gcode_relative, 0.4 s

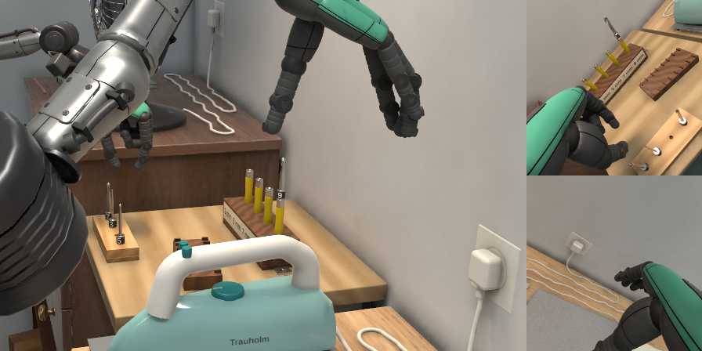R 596 -156 1141, 0 0 -100, 100 0 0, 96, tips 15 -12 123, 21 106 124, 4 106 125, -13 107 122, -28 104 102. L 442 431 928, 0 -3 -100, -98 20 -1, 10, tips 15 -29 125, 15 -65 126, 6 -44 74, -10 -40 66, -21 -39 60. Base. Camera 369 -830 1311, 22 93 -30, 97 -22 4

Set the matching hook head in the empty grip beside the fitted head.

T2 G91 G1 X-23.9 Y17.1 Z-9.5 A0.4 B0.2 C-0.1 S10.0
